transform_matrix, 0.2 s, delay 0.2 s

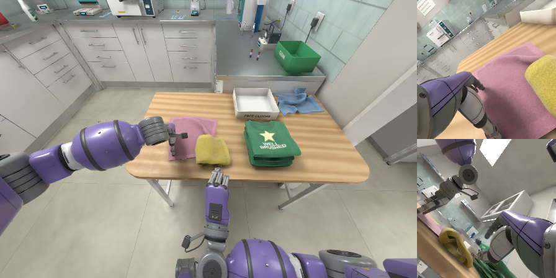R 348 -35 873, 87 -25 -43, 46 9 88, 17, tips 15 24 125, 16 70 125, 6 43 75, -10 40 66. L 530 153 817, 0 0 -100, -99 -14 0, 69, tips 15 10 124, 15 -104 124, 6 -43 74, -10 -40 66. Base. Head 0 52. Camera 161 0 1309, 62 0 -78, 0 -100 0
right matrix: 0.186 0.464 0.866 0.348 0.963 0.089 -0.255 -0.035 -0.196 0.881 -0.431 0.873; gripper: 0.017; thumb: 0.015 0.024 0.125; index: 0.016 0.070 0.125; middle: 0.006 0.043 0.075; ring: -0.010 0.040 0.066
left matrix: 0.138 -0.990 -0.001 0.530 -0.990 -0.138 0.001 0.153 -0.001 0.000 -1.000 0.817; gripper: 0.069; thumb: 0.015 0.010 0.124; index: 0.015 -0.104 0.124; middle: 0.006 -0.043 0.074; ring: -0.010 -0.040 0.066
base: 0.000 0.000 0.000
head: -0.002 0.902

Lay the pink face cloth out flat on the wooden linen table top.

right index: 0.015 0.070 0.125; middle: 0.006 0.043 0.074
left matrix: 0.138 -0.990 0.007 0.530 -0.990 -0.138 0.001 0.154 0.000 -0.007 -1.000 0.814
